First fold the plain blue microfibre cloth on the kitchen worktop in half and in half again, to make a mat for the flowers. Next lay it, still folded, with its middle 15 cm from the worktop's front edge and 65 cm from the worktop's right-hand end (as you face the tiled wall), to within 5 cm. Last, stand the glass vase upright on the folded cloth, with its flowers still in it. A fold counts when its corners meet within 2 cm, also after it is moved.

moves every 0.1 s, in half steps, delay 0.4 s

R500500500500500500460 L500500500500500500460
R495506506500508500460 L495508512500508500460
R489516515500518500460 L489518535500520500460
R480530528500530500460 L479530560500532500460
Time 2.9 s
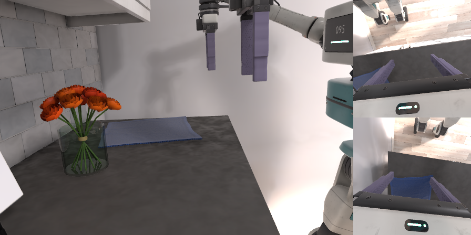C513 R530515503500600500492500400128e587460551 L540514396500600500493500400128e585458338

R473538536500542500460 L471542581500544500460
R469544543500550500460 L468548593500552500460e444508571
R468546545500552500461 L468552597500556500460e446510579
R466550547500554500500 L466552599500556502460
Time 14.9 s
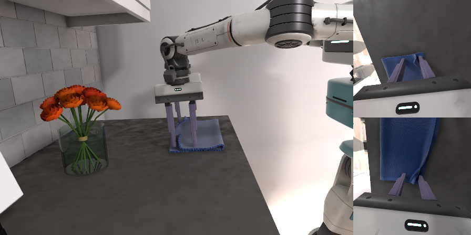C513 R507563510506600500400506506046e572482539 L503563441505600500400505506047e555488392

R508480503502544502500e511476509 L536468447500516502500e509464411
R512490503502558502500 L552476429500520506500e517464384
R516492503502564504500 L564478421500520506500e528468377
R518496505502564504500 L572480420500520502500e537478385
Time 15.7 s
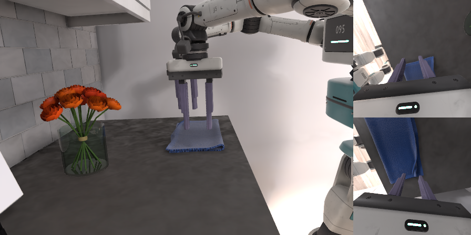C513 R509551510502600500414502551046e575473541 L514547424500600500402500521047e560476369

R516508503494562498500 L581498433500518498500
R516510503494562498500 L568500444498514498500e549504442
R514512503496562498500 L549500460498510498500
R514510503496554498500 L526500478500506496500
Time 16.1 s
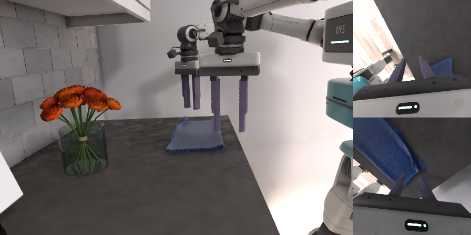C513 R513551511501600499447501585046e578470545 L532545408499600500407499535047e570474346

R510508501496542498500 L509502491
R506504502498526498500
L500500500
R500500500
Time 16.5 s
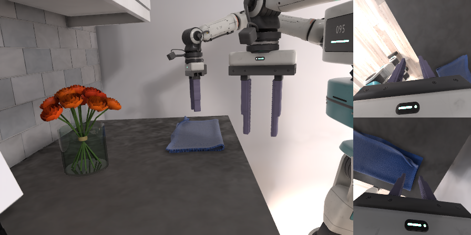C513 R516554512500600495491505599046e581469549 L545545398499600500410499544047e582476333

hold
R500502498
R499512486502500500500
R499526468506500500500
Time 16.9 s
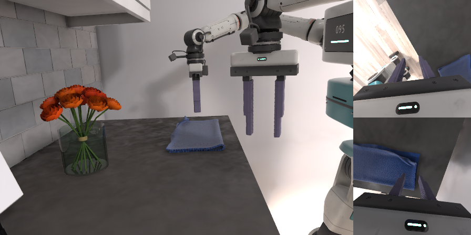C513 R518554512500600493507507600046e582469551 L546545397500600500410500545047e582476332

R495534460510500499500
R487534463510500499500
R476524474
R467514489
R462506497500500502500
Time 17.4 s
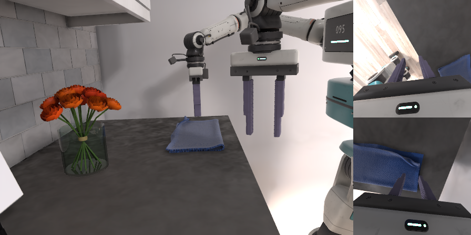C513 R517558508500600496507504600046e580469548 L546545397500600500410500545047e582476332

R462504499
R460502501
R456498506
R461490509
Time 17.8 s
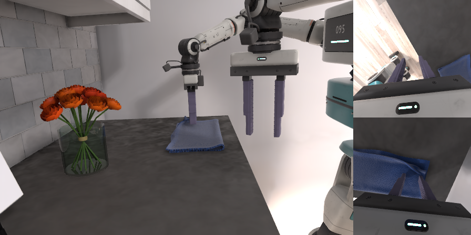C513 R512563503501600500507500600046e574473540 L546545397500600500410500545047e582476332

R469480511
R493466517
R522454522
R550462528496500500500
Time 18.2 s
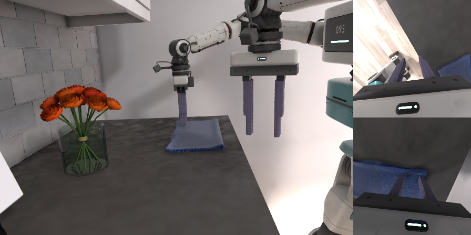C513 R503563504500600500507500600046e570478533 L546545397500600500410500545047e582476332

R568484526492500501500
R568500523490500501500
R557504515492500499500
R535502507
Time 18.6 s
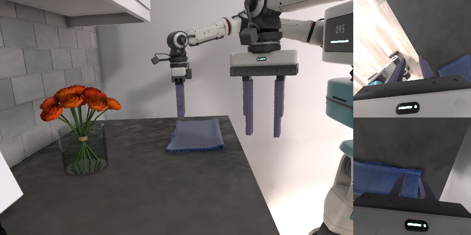C513 R504555508500600499507501600046e571475534 L546545397500600500410500545047e582476332

R512500503498500498500
hold
hold
R500516498
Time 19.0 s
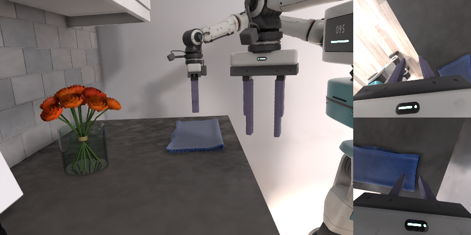C513 R517555512499600493507507600046e581470550 L546545397500600500410500544047e582476332

R502532496
R502542498e494512497
R500542500e494510495
R500538498e494512497
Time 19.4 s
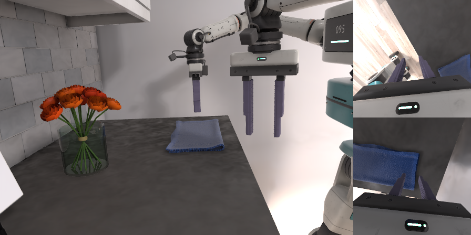C513 R517555512500600493507507599046e582470552 L546545397500600500410500545047e582476332

R500532498500502500500
R502520500
hold
hold
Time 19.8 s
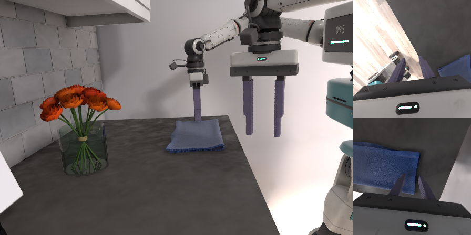C513 R518564512500600493507507599046e581473551 L546545397500600500410500545047e582476332

hold
R500504494502500500460
R499504486502500500460
R499504482500500500460
R501506484500500500490
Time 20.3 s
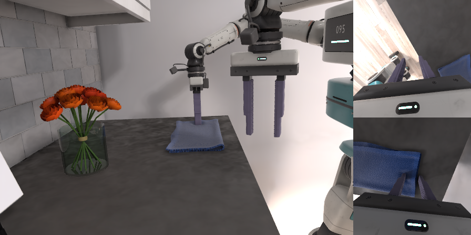C513 R518566512500600492508508599046e580474551 L546545397500600500410500545047e582476332

R501506490502500500492
R501506490502498498495
R502506494500498498495
R502508498500500500495
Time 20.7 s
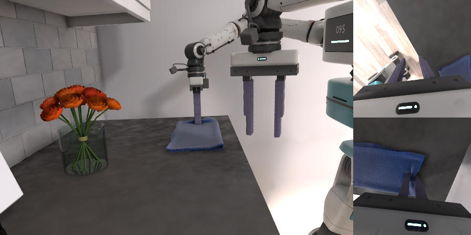C513 R517566508499600492508508599011e579474550 L546545397500600500410500544047e582476332

R502508502
R502506502500500498495
R502506502500500498495
R502508502502500500495
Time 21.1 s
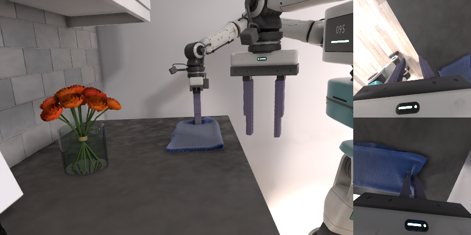C513 R517566507499600493507508599010e578474548 L546545397500600500410500545047e582476332

hold
hold
R502484496
R501460486
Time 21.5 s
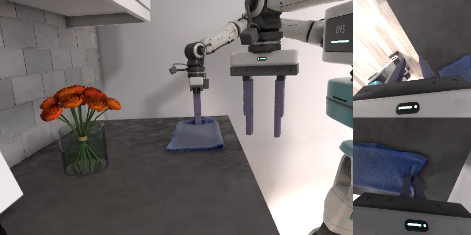C513 R517566507499600492508508599010e579474548 L546545397500600500410500545047e582476332

R498438470
R496424456502500498500
R494422446
R493428438502500500500
